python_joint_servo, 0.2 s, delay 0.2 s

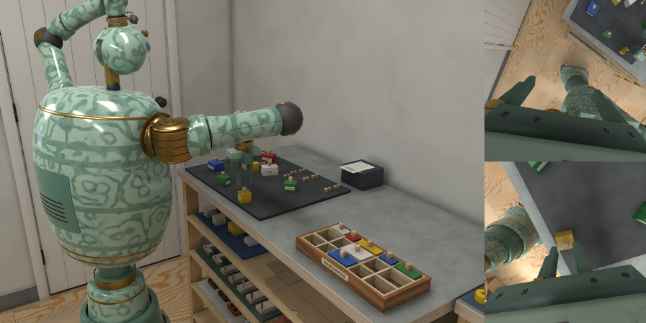R joints 104 34 -109 106 117 -88 34, 457 -145 89, 1 -1 -100, 89 -45 1, 29. L joints 168 51 -105 110 -94 143 -173, 287 240 485, 10 0 -100, 0 -100 0, 110. Torso joints 334. Base. Camera -637 -1042 680, 72 60 -34, 63 -77 -1
right.servo_j([1.813, 0.601, -1.905, 1.854, 2.036, -1.538, 0.586])
right.gripper.move(0.029)
left.servo_j([2.929, 0.886, -1.829, 1.911, -1.647, 2.488, -3.012])
left.gripper.move(0.110)
torso.move(0.334)
base.move(0.000, 0.000, 0.000)

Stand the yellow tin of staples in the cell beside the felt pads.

right.servo_j([1.762, 0.599, -1.917, 1.851, 1.958, -1.496, 0.597])
